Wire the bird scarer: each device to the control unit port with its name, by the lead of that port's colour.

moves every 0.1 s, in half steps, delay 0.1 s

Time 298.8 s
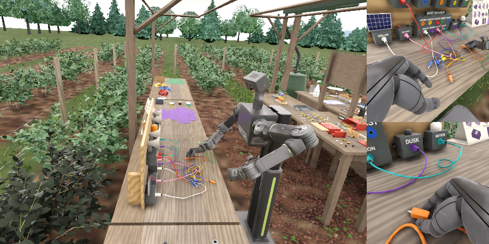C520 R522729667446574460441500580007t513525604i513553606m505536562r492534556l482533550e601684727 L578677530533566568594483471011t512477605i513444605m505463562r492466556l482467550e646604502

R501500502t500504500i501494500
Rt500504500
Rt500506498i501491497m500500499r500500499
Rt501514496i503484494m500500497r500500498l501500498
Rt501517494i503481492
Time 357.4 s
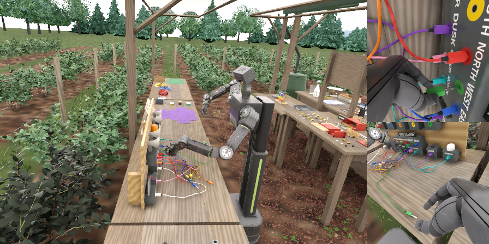C520 R566677780539566436409517463011t513522604i513556605m506536563r492534556l482533550e635610815 L478705647430516570495402517001t514471604i513451605m506462553r491464547l482465543e581684606

L492498499
L492498499t502482493i504520491
L492498499
L494500499
hold
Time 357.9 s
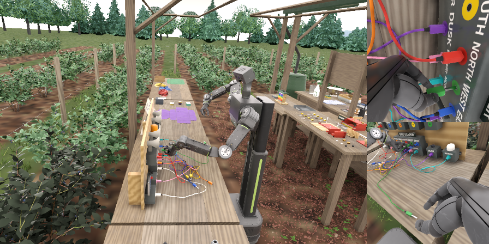C520 R566677780539566436409517463011t513522604i513556605m506536563r492534556l482533550e635610815 L476705647430516570495402517002t514471604i513451605m506462553r491464547l482465543e579684607

hold
hold
L493498498t502478491i505523489
L486498498502500499500t502476489i505525487
L482496499502498496500t503474488i506527486
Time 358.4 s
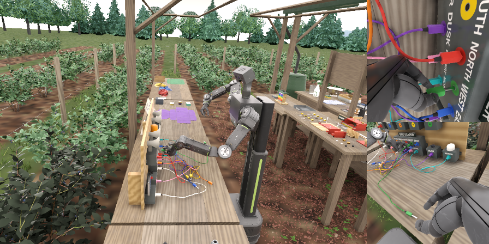C520 R566677780539566436409517463011t513522604i513556605m506536563r492534556l482533550e635610815 L475705647430516570495402517001t513470604i513451605m506462553r491464547l482465543e578683608

L483496498501498492500
L482496499500498490500
L483496500500498490500
L484494499500498490500
L483494500500498490500
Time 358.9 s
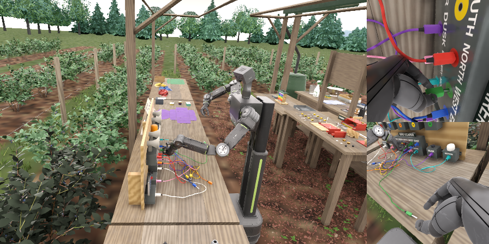C520 R566677780539566436409517463011t513522604i513556605m506536563r492534556l482533550e634610815 L473705647431520569488402517001t511470604i513451605m506462553r491464547l482465543e574681610

L480494500500498490500
L477494500500498490500
L477496500501498492500t509475489
L479500498501498494500t507475489
L479500498
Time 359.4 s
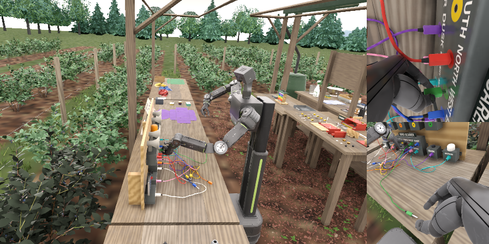C520 R566677780539566436409517463011t513522604i513556605m506536563r492534556l482533550e634610815 L470704647431525568481403516000t509469603i513450605m506462553r491464547l482465543e570677612

L482498499
L483496500
L481496502500500500500
hold
hold
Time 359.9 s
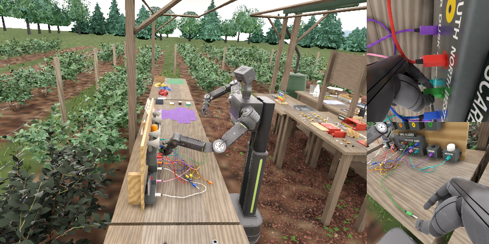C520 R566677780539566436409517463011t513522604i513556605m506536563r492534556l482533550e634610815 L469704647431525568480403516000t507468603i513450606m506462553r491464547l482465543e568676613

hold
hold
L500498500
L513498498
L513500498t508483493i504521490m500500501r500500501l500500501
L512498499t506497499i501506497m500500504r500502505l501501504
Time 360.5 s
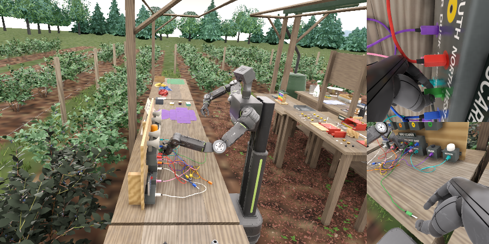C520 R566677780539566436409517463011t513522604i513556605m506536563r492534556l482533550e634610815 L470705647431525568480403516000t508469603i513451605m506462553r491464547l482465543e570677612

Lt505507501i500495500m500502507r500503506l501503505
Lt504508501i499493500m500501507r500502507l501502506
Lt504508501i499493500
Lt501505500m500500503
Lt500501500i499499500
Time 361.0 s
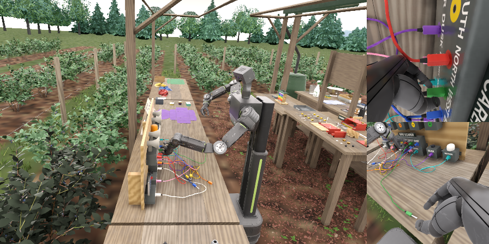C520 R566677780539566436409517463011t513522604i513556605m506536563r492534556l482533550e635610815 L471704647431525568481403516012t513478604i513443605m506463561r491467555l482467549e571678611

L502498493l500500501
L510492477500500503500i500501500
L523486460498502507500
L553488458496508511500e552518446
L585492466492516516500e576528435
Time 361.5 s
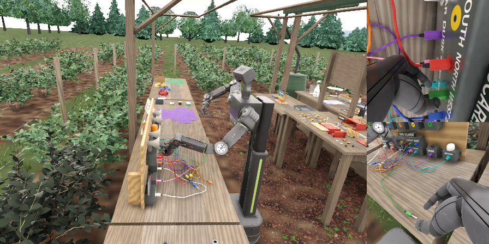C520 R566677780539566435409517463011t513522604i513556605m506536563r492534556l482533550e635610815 L475703642432524569484403518011t513478604i513444605m506464562r491467555l482467550e574679607

L615500493487526522500e600536430
L634506522480534527500
L642510553474542532500
L639512575469548536500
L631516594466552538500
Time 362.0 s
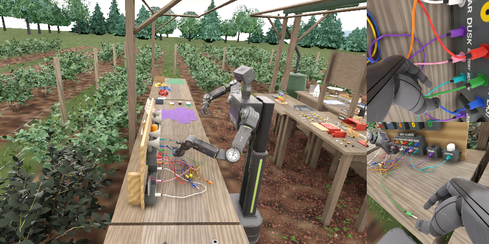C520 R566677780539566436409517463011t513522604i513556605m506536563r492534556l482533550e635610815 L498704647443523579506406532011t513478604i513444605m506464562r491467555l482467550e594686595

L621518604464554542500
L612518616462554543500
L606518621462554543500
L601518624461552544500e527522522
L598518627461550544500
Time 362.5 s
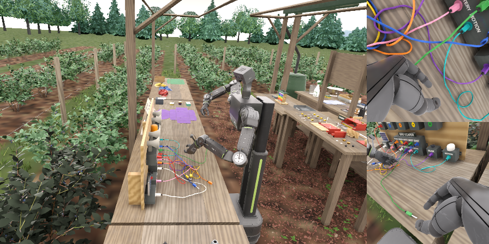C520 R566677780539566436409517463011t513522604i513556605m506536563r492534556l482533550e634610815 L520709670465533588545424546011t513478604i513444605m506464562r491467555l482467550e605690596

L596518628461550544500
L597518629461550544500
L597520629460548543500e510532560
L599520628458548544500e506532565
L599522628458546544500e504530572
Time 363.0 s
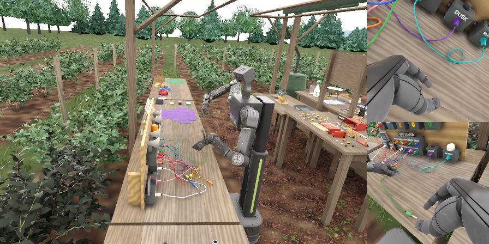C520 R566677780539566436409517463011t513522604i513556605m506536563r492534556l482533550e634610815 L540713695482550585579456543011t513478604i513444605m506464562r491467555l482467550e607697607

L599522625458544541500e505528576
L596522618460542537500e503524578
L590520610462538536500e501520574
L578518594466534531500
L565514576472528526500
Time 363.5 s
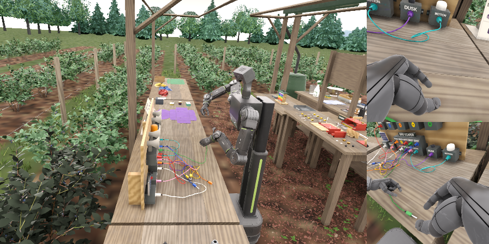C520 R566677780539566436409517463011t513522604i513556605m506536563r492534556l482533550e634610815 L559719720489569571597491524011t513478604i513444605m506464562r491467555l482467550e608701621

L549510556479522518500
L536506538487516512500
hold
L512500509
L504500502498502501500
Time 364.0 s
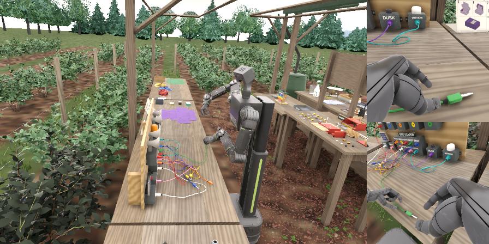C520 R566677780539566436409517463011t513522604i513556605m506536563r492534556l482533550e634610815 L565720726490574566599499516011t513478604i513444605m506464562r491467555l482467550e608702628

hold
hold
hold
L501498514
L498502531
L496514548
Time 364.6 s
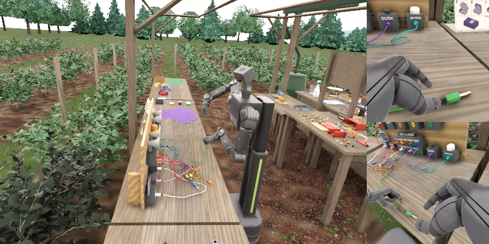C520 R566677780539566436409517463011t513522604i513556605m506536563r492534556l482533550e634610815 L564721729490574566599500516011t513478604i513444605m506464562r491467555l482467550e608703630

L495528554e491500552
L495538544
L496538528
L498532514
L502524506
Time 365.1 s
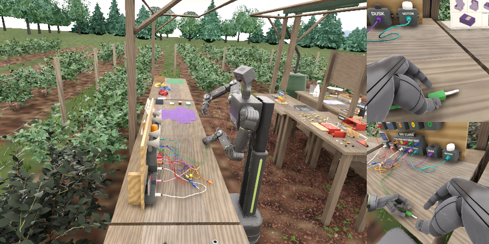C520 R566677780539566436409517463011t513522604i513556605m506536563r492534556l482533550e634610815 L563727736490574566599500516011t513478604i513444605m506464562r491467555l482467550e607703637

hold
hold
hold
Lt500498500i500502500
Lt500495500i500504500
Li500504500
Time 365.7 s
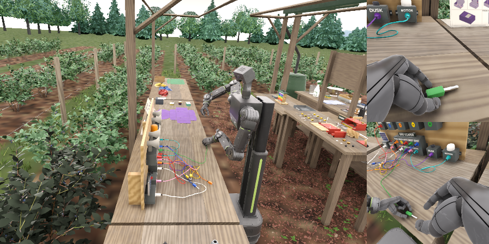C520 R566677780539566436409517463011t513522604i513556605m506536563r492534556l482533550e634610815 L563729737490574566599500516009t513476604i513445605m506464562r491467555l482467550e608703637

Lt500496500i501505500
Lt500496500i501505500
Lt500496500i501505500
Lt500499500i500501500
Lt501492497i501508497m500500499l500500499
Lt501485494i502515494m500500497r500500498l500500498
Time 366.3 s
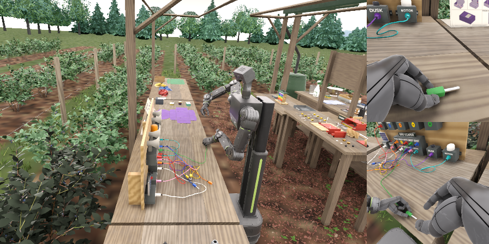C520 R566677780539566436409517463011t513522604i513556605m506536563r492534556l482533550e634610815 L563729737490574566599500516003t513472605i513449606m506464562r491467555l482467550e608703637

Lt502480491i503520491l501500498
Lm500500497r500500497l501500498
Li503520491m500500497l501499498
Lr500500498
Lt504482493m500500497r500500498l500500498
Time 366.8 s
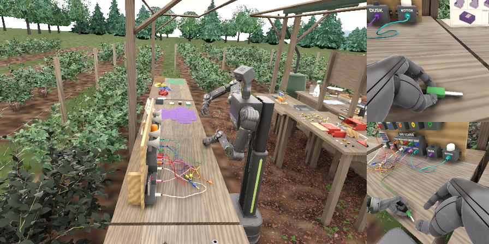C520 R566677780539566436409517463011t513522604i513556605m506536563r492534556l482533550e634610815 L563729737490574566599500516000t510470603i515450605m506463557r492467552l483467547e608703637

hold
Lm500500497r500500498l500500498
hold
L502498499m500500498r500499498l500499498
L502484499501502502500
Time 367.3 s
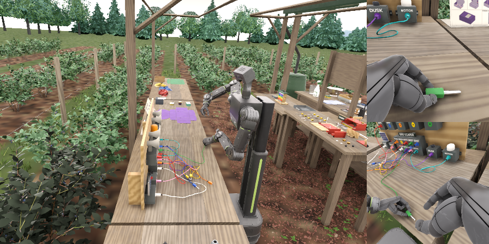C520 R566677780539566436409517463011t513522604i513556605m506536563r492534556l482533550e634610815 L563729737490574566599500516000t510470603i514451605m506463554r492467549l482467545e607703637

L502470499502506503500
L498456497502514509500m500499499r500499499l500499499
L494448495500524517500e460490473
L487450492498536524500
L478452491497544532500
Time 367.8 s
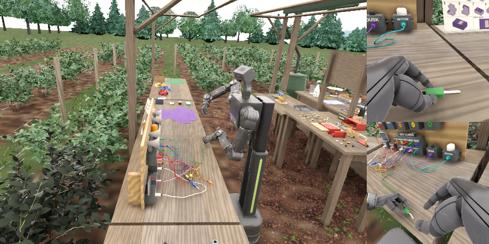C520 R566677780539566436409517463011t513522604i513556605m506536563r492534556l482533550e634610815 L563721736492574567600507505001t510470603i514451605m506462553r492465548l482465543e603702634

L473460488495550536500r500499499
L468464484494554539500
L465468484493556540500
L464470482490558540500e400436443
L462472479488558541500e396424448
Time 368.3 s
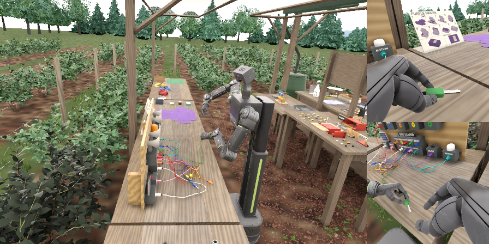C520 R566677780539566436409517463011t513522604i513556605m506536563r492534556l482533550e634610815 L556714734496575566590531469001t511470603i514451605m506462553r492464547l482465543e587694622

L460472477487558540500e394412452
L459472476487558540500e396400458
L459472476484558539500
L460472473482558539500
L458474471482558539500
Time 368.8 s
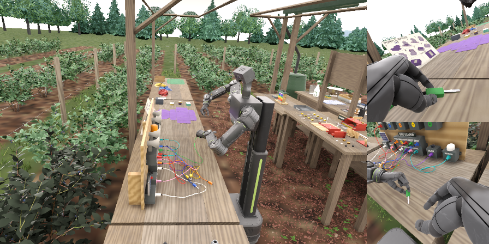C520 R566677780539566436409517463011t513522604i513556605m506536563r492534556l482533550e634610815 L549710730500581559559548435001t511470604i514451605m506462553r492464547l482465543e567675614

L457472470479558538500
L457472470479556538500
L457470470476556538500
L458470467474556539500
L459468468473554540500
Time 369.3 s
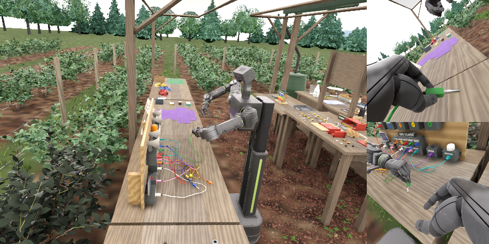C520 R566677780539566436409517463011t513522604i513556605m506536563r492534556l482533550e635610815 L540705724497588547516547413001t511470604i514451605m506462553r492464547l482465543e552647615

L458468467471552542500
L459468468471550542500
L459468468470550543500
L460468470470550543500
L460468470468550544500
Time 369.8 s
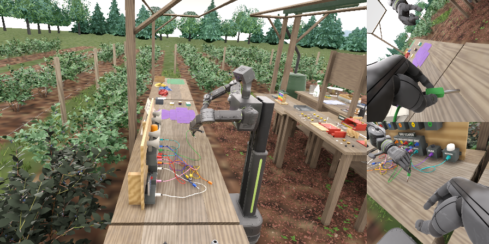C520 R566677780539566436409517463011t513522604i513556605m506536563r492534556l482533550e635610815 L531699718485593532473528408001t511470604i514451605m506462553r492464547l482465543e547621624

L458468471468548544500
L460468473471546544500
L460468473472546546500e513434540
L460468473472546546500e513448530
L457468472472548549500t502481492e511458524
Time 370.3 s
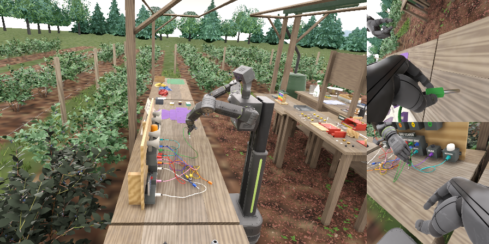C520 R566677780539566436409517463011t513522604i513556605m506536563r492534556l482533550e635610815 L522693712465591522441496420001t511470604i514451605m506462553r492464547l482465543e549606633

L454468472472548549500e509468516
L454466475473548550500e507476510
L452468476474546549500e505484504
L450468477477546550500e505490496
L450466477479546548500e503494490
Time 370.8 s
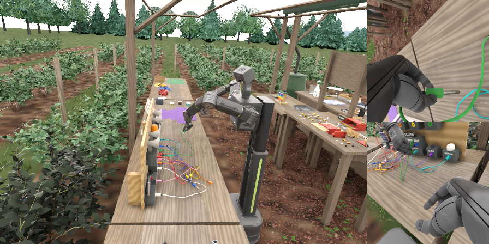C520 R566677780539566436409517463011t513522604i513556605m506536563r492534556l482533550e635610815 L512686707443579522425461446001t510470603i514451605m506462553r492464547l482465543e551601634

L450468477479548548500e501502484
L449466478480548547500e497510480
L446468478482548549500e495518474
L444466479483548550500e494524469
L442466479483550550500t505481493e494532465
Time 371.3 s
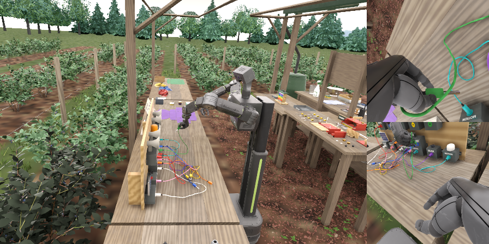C520 R566677780539566436409517463011t513522604i513556605m506536563r492534556l482533550e635610815 L501680704429562534430432477001t510470603i514451605m506462553r492464547l482465543e550603629

L442466479486550551500e494534465
L442466479486550551500e496528468
L443468480487550550500e498520474
L445472484489546546500
L446476485491542542500
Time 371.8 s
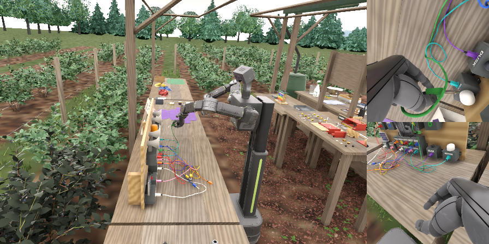C520 R566677780539566436409517463011t513522604i513556605m506536563r492534556l482533550e635610815 L489673701427542554454412506001t511470604i514451605m506462553r492464547l482465543e550608623

L450480487494534535500
L454486489494528529500
L461492492498520521500
L468496494500512513500
L479500496500506507500
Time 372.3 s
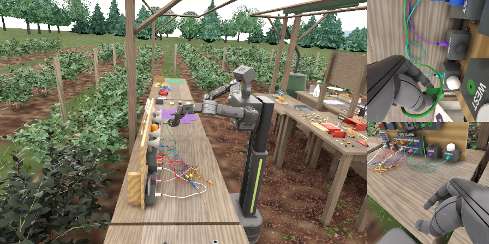C520 R566677780539566436409517463011t513522604i513556605m506536563r492534556l482533550e635610815 L480670700432530567473405515001t511470604i514451605m506462553r492464547l482465543e549612621

L488500497
hold
hold
hold
hold
Lt504483494i503518493
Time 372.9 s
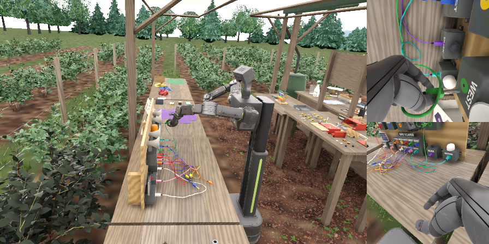C520 R566677780539566436409517463011t513522604i513556605m506536563r492534556l482533550e635610815 L478670700432529567475405516001t511470604i514451605m506462553r492464547l482465543e549613621

Lt503485495i502516494
Lt503487496i502514495
hold
Lt503487496i502513495
Lt502488496
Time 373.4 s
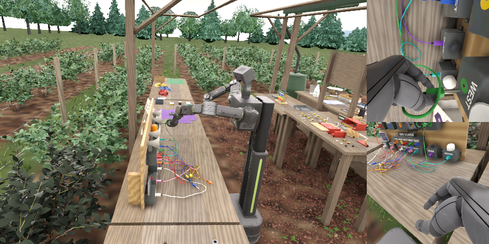C520 R566677780539566436409517463011t513522604i513556605m506536563r492534556l482533550e635610815 L478670700432529567475405516002t511471604i514451605m506462553r492464547l482465543e549613621

Li501512495
Li502512496
Lt502489496
Li502511496
Lt502489497
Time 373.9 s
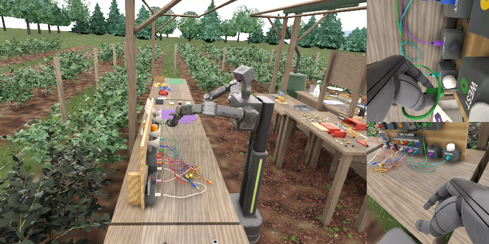C520 R566677780539566436409517463011t513522604i513556605m506536563r492534556l482533550e635610815 L478670700432529567475405516002t512471604i513450605m506462553r492464547l482465543e549613621

hold
hold
L500504497502500506500
L496510495501502512500
L495514494500504517500
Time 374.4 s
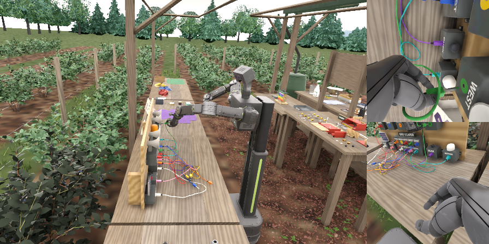C520 R566677780539566436409517463011t513522604i513556605m506536563r492534556l482533550e635610815 L478671700431527567477404515002t512471605i513451605m506462553r492464547l482465543e549613621

L495514494499504518500
L495512496
L494508499
L494504499
L494502499
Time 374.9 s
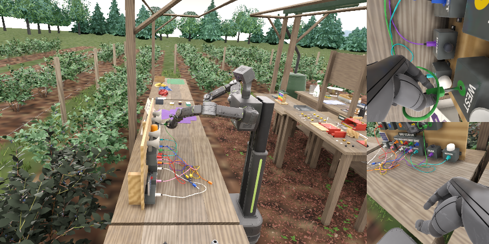C520 R566677780539566436409517463011t513522604i513556605m506536563r492534556l482533550e635610815 L476673699431522568485403516002t512471605i513451605m506462553r492464547l482465543e549614622

L493500498
L492498496501496502500
L492498496501494502500
L492498496500494503500
L495498496
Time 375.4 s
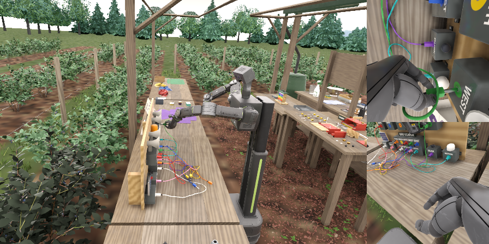C520 R566677780539566436409517463011t513522604i513556605m506536563r492534556l482533550e635610815 L474674699429522567485402516002t512471605i514451605m506462553r492464547l482465543e548614623

hold
L500498497500498500500
hold
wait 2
L496498498t502486495i502514495
L489498498502500499500t503478490i504522490m500500501r500500501
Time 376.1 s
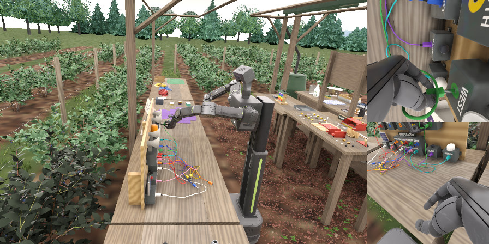C520 R566677780539566436409517463011t513522604i513556605m506536563r492534556l482533550e635610815 L473673699428522566485402516002t512471605i513451605m506462553r492464547l482465543e548614623

L486498498500500497500t504473487i505526486
L488498497t505473487i506527486r500499500
L490498497500498497500
L490498497500498497500m500500499
L489498498500498497500
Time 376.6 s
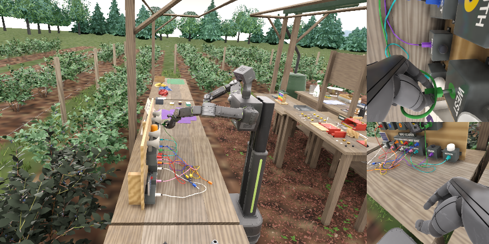C520 R566677780539566436409517463011t513522604i513556605m506536563r492534556l482533550e634610815 L471673699428523566483403516000t510470604i513451605m506462553r492463547l482465543e548616624

L490498497500500497500
L492496499501500494500
L490496497501498494500
L486496498501498492500
L483496498501498492500
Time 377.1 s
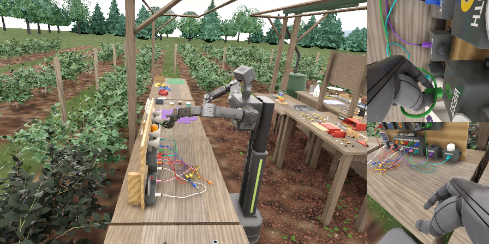C520 R566677780539566436409517463011t513522604i513556605m506536563r492534556l482533550e634610815 L470673699429526566479403515000t509469603i513450605m506462553r492463547l482465543e547618625

L482496499501498492500
L480496500501498494500
L479498498501498494500
L478500497
L475502496
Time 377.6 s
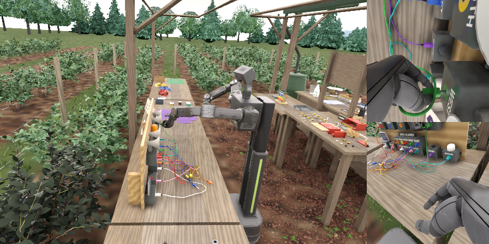C520 R566677780539566436409517463011t513522604i513556605m506536563r492534556l482533550e634610815 L469673699430530565474405515000t506467602i513449606m506462553r492463547l482465543e547620627

L473500498
L473500498
L474500499
hold
hold
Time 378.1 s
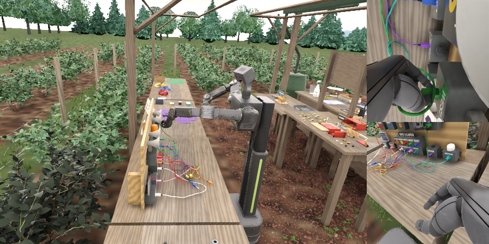C520 R566677780539566436409517463011t513522604i513556605m506536563r492534556l482533550e634610815 L466673698430530565473405515000t504467602i513449606m506462553r492463547l482465543e547622629

hold
L487500500
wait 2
L502500499
L510498497t511478490i506528486
L512498499t510485494i504521490m500500502r500501501l500500501
